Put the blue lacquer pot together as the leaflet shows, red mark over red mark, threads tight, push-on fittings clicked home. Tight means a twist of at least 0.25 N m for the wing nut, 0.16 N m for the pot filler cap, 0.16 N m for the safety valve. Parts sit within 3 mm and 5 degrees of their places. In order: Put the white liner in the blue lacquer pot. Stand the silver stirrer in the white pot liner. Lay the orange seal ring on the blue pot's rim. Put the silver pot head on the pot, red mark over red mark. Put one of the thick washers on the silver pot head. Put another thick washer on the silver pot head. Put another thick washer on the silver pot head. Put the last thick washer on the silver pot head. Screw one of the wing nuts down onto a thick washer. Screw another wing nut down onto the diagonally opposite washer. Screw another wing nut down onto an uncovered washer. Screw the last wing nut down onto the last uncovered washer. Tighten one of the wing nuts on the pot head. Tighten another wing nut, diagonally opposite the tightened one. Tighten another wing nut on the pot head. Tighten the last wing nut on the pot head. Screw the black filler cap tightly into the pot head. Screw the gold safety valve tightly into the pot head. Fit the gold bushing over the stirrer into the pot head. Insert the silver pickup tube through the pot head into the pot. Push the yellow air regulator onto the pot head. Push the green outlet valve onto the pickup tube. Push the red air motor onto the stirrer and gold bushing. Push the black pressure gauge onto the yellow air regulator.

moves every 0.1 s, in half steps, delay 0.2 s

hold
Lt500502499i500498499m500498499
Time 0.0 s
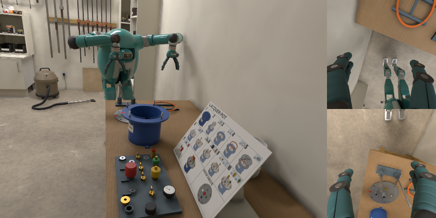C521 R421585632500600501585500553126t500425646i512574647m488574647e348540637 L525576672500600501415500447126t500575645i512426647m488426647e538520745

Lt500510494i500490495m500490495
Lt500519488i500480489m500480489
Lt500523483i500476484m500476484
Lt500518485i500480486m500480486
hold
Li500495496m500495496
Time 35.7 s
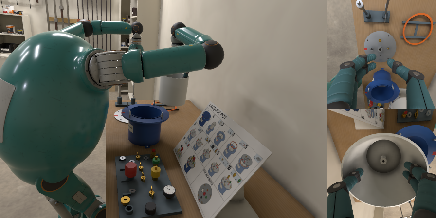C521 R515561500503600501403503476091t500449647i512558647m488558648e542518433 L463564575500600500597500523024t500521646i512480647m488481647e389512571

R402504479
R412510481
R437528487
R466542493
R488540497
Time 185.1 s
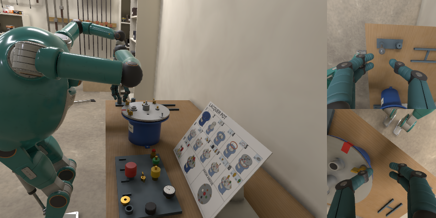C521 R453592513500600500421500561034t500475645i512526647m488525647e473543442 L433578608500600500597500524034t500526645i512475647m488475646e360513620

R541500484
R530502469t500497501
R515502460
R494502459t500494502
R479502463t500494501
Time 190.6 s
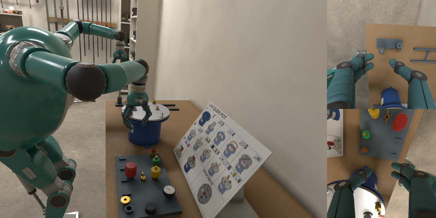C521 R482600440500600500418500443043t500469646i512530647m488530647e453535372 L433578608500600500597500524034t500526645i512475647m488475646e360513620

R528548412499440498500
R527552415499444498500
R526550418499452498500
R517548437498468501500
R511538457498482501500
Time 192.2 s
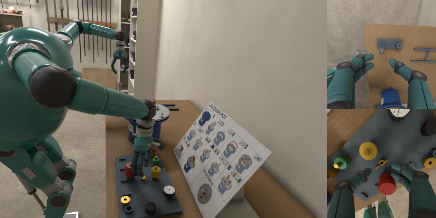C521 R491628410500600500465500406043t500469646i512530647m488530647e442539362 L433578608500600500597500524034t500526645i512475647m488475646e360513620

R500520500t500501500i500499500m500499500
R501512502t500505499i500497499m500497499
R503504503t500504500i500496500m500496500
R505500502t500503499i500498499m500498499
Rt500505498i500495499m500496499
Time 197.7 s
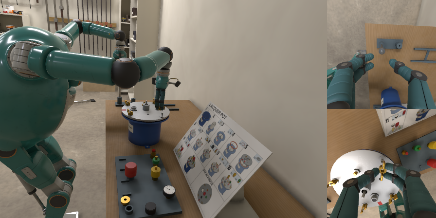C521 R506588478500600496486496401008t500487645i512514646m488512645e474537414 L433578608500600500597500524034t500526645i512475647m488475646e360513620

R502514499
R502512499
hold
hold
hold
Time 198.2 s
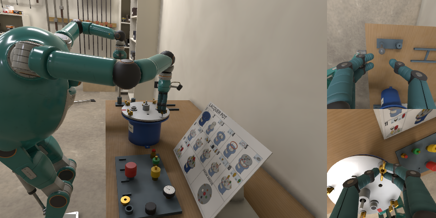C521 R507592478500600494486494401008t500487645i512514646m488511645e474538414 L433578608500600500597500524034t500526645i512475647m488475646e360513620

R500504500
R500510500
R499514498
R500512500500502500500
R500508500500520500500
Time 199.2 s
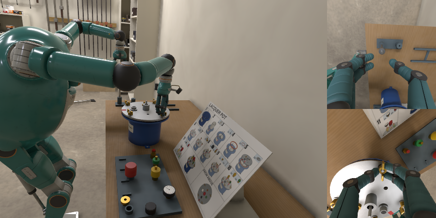C521 R508595478498600495451494413008t500487645i512514646m488512645e474540415 L433578608500600500597500524034t500526645i512475647m488475646e360513620

R503502497500574500500
R501502497500556500500t500505499i500496499m500497499
R501502497500530500500t500502500i500499500m500499500
R501502497500510500500t500499500i500501500m500501500
Rt500498500i500502500m500503500
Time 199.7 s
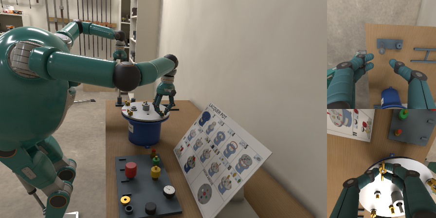C521 R508595477495600497408494461008t500487645i512513646m488511645e474540415 L433578608500600500597500524034t500526645i512475647m488475646e360513620

Rt500497500i500504500m500504500
Rt500496500i500505500m500505500
Rt500489499i500509500m500512500
Rt500490500m500509501
Rt500493500i500506500
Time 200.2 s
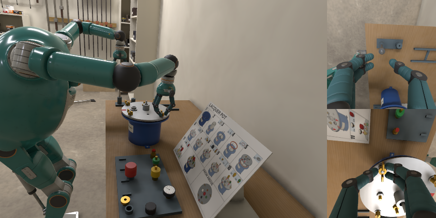C521 R508595477495600497407494463017t500483645i512518646m488516645e474540414 L433578608500600500597500524034t500526645i512475647m488475646e360513620

hold
hold
Rm500501500
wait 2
R493488499504500494500
R487480495507498490500
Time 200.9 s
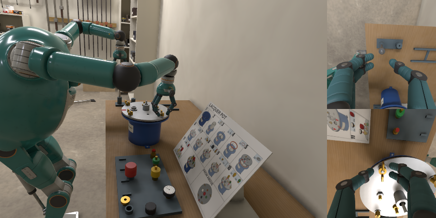C521 R508595477495600497407494463033t500474645i512525646m488525646e474540414 L433578608500600500597500524034t500526645i512475647m488475646e360513620

R492486482506494493500
R497496470501490497500
R492500464500486500500
R481500463500482500500
R468500473500480500500
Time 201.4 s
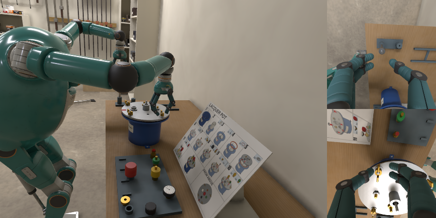C521 R506592472500600500410500456033t500474645i512525646m488525646e472539405 L433578608500600500597500524034t500526645i512475647m488475646e360513620

R459502488498480501500
R461502507498482501500
R470502525500482500500t500504499
R485500540501480502500
R504500542501480502500t500503500
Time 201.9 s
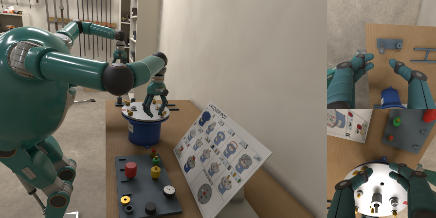C521 R497592470501600500419500441034t500473645i512525646m488525646e470539401 L433578608500600500597500524034t500526645i512475647m488475646e360513620

R523500536500480500500
R536500525500480500500t500498501
R543500507500480500500
R544502491500482500500t500494501
R539502474499482498500t500494501
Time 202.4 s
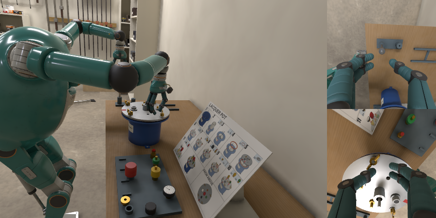C521 R503592477499600500432500427029t500479645i512525646m488525646e473539409 L433578608500600500597500524034t500526645i512475647m488475646e360513620

R528500461499482498500t500494501
R509500452500482500500t500496501
R492500453500482500500
R474502463500482500500t500501500
R463502477500482500500t500504499
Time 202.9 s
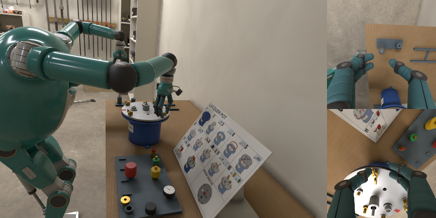C521 R508592468500600500446500416039t500469646i512525646m488525646e471539403 L433578608500600500597500524034t500526645i512475647m488475646e360513620

R460502499498480501500t500506499
R463502519498480501500t500507499
R477500537500480500500t500506499
R493500543500480500500
R514502540500480500500
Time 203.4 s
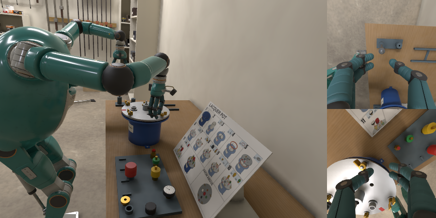C521 R500593469500600500462500408031t500476645i512525646m488525646e470539401 L433578608500600500597500524034t500526645i512475647m488475646e360513620

R528502533500480500500
R541502517500482500500t500495501
R547500501500482500500t500494502
R543500483500482500500t500493502
R533500467500482500500
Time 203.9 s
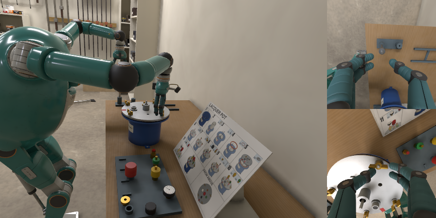C521 R508593476500600500480500402031t500476645i512525646m488525646e473539410 L433578608500600500597500524034t500526645i512475647m488475646e360513620

R518500457500482500500t500498500
R501502453499482498500t500501500
R481502463499482498500
R466502474500482500500t500505499
R460502494499480503500t500506499
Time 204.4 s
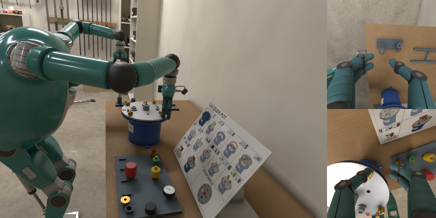C521 R511593466501600500497500400039t500469647i512525646m488525646e471538403 L433578608500600500597500524034t500526645i512475647m488475646e360513620

R460502514499480503500t500506498
R471500533498480501500t500503499
R485502544500480500500
R505502544500480500500t500498501
R522500538500480500500t500496501
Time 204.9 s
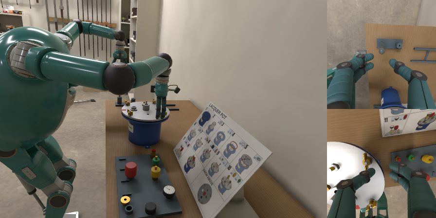C521 R503593470500600500515500401029t500479644i512525646m488525646e471539403 L433578608500600500597500524034t500526645i512475647m488475646e360513620

R537500527500480500500t500495501
R545500512500482500500t500494501
R541500499500486500500t500495501
R531500490500490500500t500497501
R516500493499494498500
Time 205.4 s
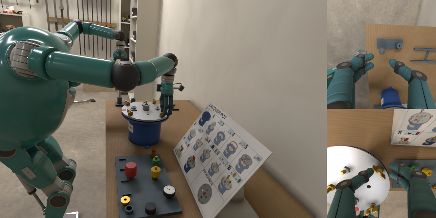C521 R512593476499600500532500405036t500472645i512525646m488525646e473539412 L433578608500600500597500524034t500526645i512475647m488475646e360513620

Rt500501500
R502500499t500503500
Rt500504500
R499502498
R493504499500496500500t500504499
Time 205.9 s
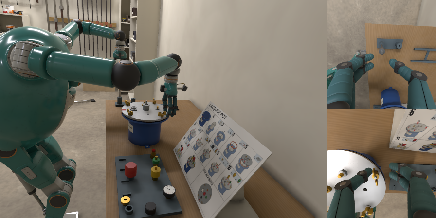C521 R514593475500600499535499406037t500471646i512525646m488525646e473539412 L433578608500600500597500524034t500526645i512475647m488475646e360513620

R486508502500490500500t500504499
R477510506500486500500t500504499
R472510506500484500500
R474508505500486500500t500499500
R480508505501490502500t500504500i500497500m500496500
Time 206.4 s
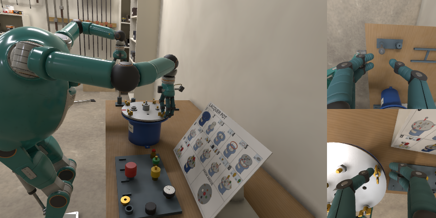C521 R509595476500600500543499410032t500475645i512525646m488525646e473540411 L433578608500600500597500524034t500526645i512475647m488475646e360513620

R490506502501494502500t500505500i500496500
Rm500495500
Rt500505500i500496500m500495500
Rt500505500i500496500m500496500
Rt500505500i500496500m500495500
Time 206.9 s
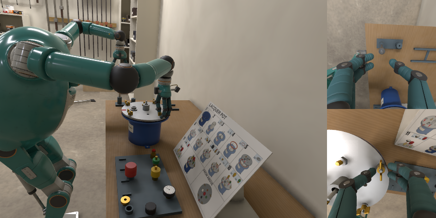C521 R507596476500600500548500412023t500480645i512521646m488520646e473540410 L433578608500600500597500524034t500526645i512475647m488475646e360513620

Rt500505500i500496500m500495500
Rt500499500i500496500
R500500500t500499499i500496500m500495500
Ri500496500m500495500
Ri500496500m500495500
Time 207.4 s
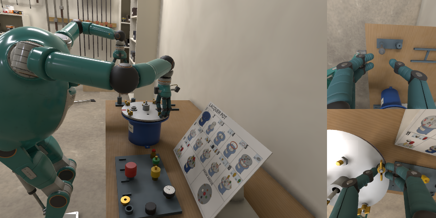C521 R507596476500600500548500412014t500483646i512515646m488514646e473540410 L433578608500600500597500524034t500526645i512475647m488475646e360513620

Rt500499500i500496500m500495500
Ri500499500m500495500
Ri500501500m500495500
Rt500505498i500495498m500496498
Rt500515494i500488495m500490494
Rt500523489i500481491m500483490
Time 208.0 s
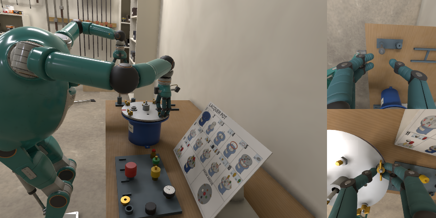C521 R507596476500600500548500412010t500483645i512513646m488507647e473540410 L433578608500600500597500524034t500526645i512475647m488475646e360513620

Rt500524488i500480491m500481490
R501498502500504500500
R499498503500522500500t500526486i500477489m500480489
R500498504500544500500t500527485i500476488m500479488
R500498504502566499500
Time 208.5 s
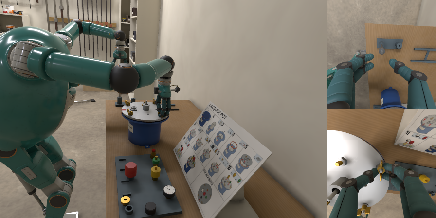C521 R507596476500600500542500409005t500486644i512511646m488506645e473540410 L433578608500600500597500524034t500526645i512475647m488475646e360513620

R502498504502584499500t500528483i500474486m500477487
R502498504502594499500t500529482i500472485m500476486
R503498503500596500500
R503498503500594500500
R505498502502594499500
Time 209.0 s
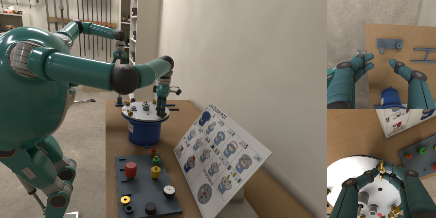C521 R507596477500600499468500405004t500486644i512511646m488505645e473541411 L433578608500600500597500524034t500526645i512475647m488475646e360513620

R507498501502596499500
R507498501502596499500
R506498499502596499500e499496498
R507498497502594499500
R507498497502588499500
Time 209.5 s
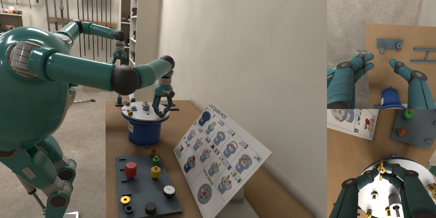C521 R507596478499600499406499465005t500487644i512512646m488506646e473542412 L433578608500600500597500524034t500526645i512475647m488475646e360513620

R506498495501580497500
R506498495501560497500
R506498495500542500500
R506498495500540500500
R506498495501548497500
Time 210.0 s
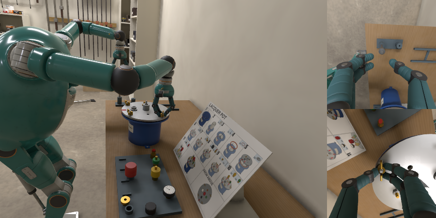C521 R508596478499600500403499526005t500486644i512512646m488507646e473543412 L433578608500600500597500524034t500526645i512475647m488475646e360513620

R506498493501552497500
R506498493499550498500
R503498492499544498500
R503498492499538498500i500472484m500473484
R503498492499524498500
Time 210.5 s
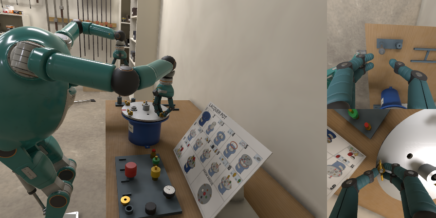C521 R508596478499600500422499562006t500486644i512511646m488509647e473543412 L433578608500600500597500524034t500526645i512475647m488475646e360513620

R503498492499512498500
hold
hold
R502498495499516498500
R501498497499530498500
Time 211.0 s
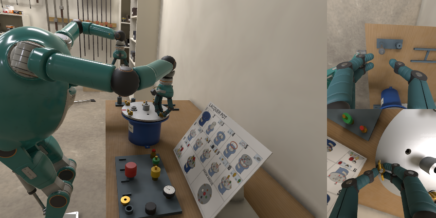C521 R508596478499600501428499569007t500486644i512511646m488509647e473543412 L433578608500600500597500524034t500526645i512475647m488475646e360513620

R500498496499544498500t500529483m500471483
R500498496499554498500
R500498496499552498500
R501500497499542498500i500474485m500467481
R503500497499526498500
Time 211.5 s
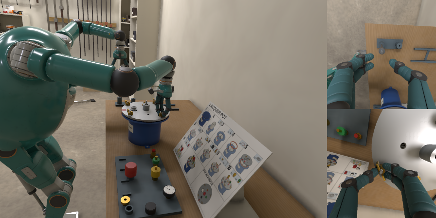C521 R508596477499600501456499590008t500485644i512509646m488513647e473544411 L433578608500600500597500524034t500526645i512475647m488475646e360513620

Rt500530482i500476486m500464480
hold
hold
R504500498498516501500
R502500499498528501500
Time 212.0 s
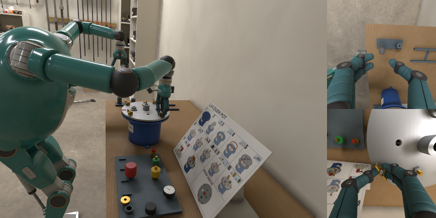C521 R507596477500600501465499594009t500485644i512509646m488514648e473544411 L433578608500600500597500524034t500526645i512475647m488475646e360513620

R502500499499534498500i500478487
R501500497499534498500t500531482i500483490m500463479
R504500498499524498500
Ri500493497m500460477
Rt500530483i500491495m500462478
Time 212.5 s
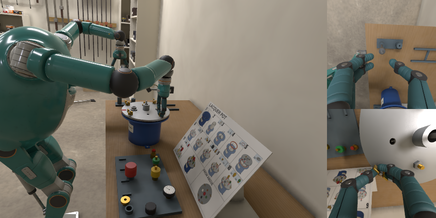C521 R507596477500600501487499599004t500485644i512496640m488515648e473544411 L433578608500600500597500524034t500526645i512475647m488475646e360513620

hold
R508502498500506500500
R504502498500514500500
R502502499499526498500
R500502500497532499500i500492495m500460477
R500502500498534501500i500493496m500463481
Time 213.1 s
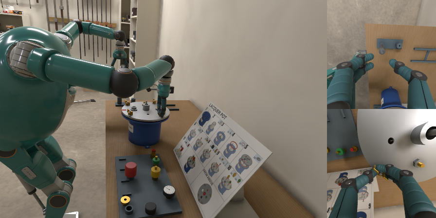C521 R507596477500600501493499600004t500484644i512496640m488516648e473545411 L433578608500600500597500524034t500526645i512475647m488475646e360513620

R500502500500526500500
R500502500500516500500
hold
hold
R500500500t500516493i500497498m500479492
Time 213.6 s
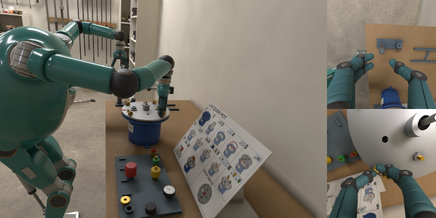C521 R507596477500600501508499600005t500484644i512496640m488518649e473545411 L433578608500600500597500524034t500526645i512475647m488475646e360513620

R500496500t500501500i500499500m500499500
Rt500499500i500502500m500501500
R500494500t500497500i500503500m500502500
R498474501t500497499i500504500m500503499
R495450504500500500500t500502499i500500499m500498499
R483446512500480500500t500495499i500513503m500504498
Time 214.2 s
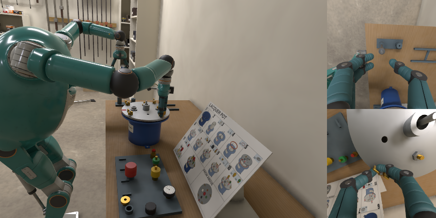C521 R507595477500600500510500599012t500480645i512498640m488522650e473544411 L433578608500600500597500524034t500526645i512475647m488475646e360513620

R471458518498458501500t500495500i500518505m500503498
R467472519498434501500t500496501i500519506m500502499
R469482519500416500500t500500501i500513504m500499499
R471488518500406500500i500508502
R473490517500404500500
